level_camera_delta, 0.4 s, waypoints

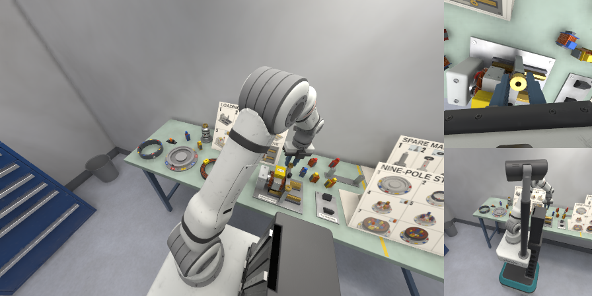R 328 547 454, 0 100 -1, 100 0 -3, 26. Base. Head -69 44. Camera 691, 0 70 71, 100 0 0

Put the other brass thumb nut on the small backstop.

R504503499501575500474 B500500500
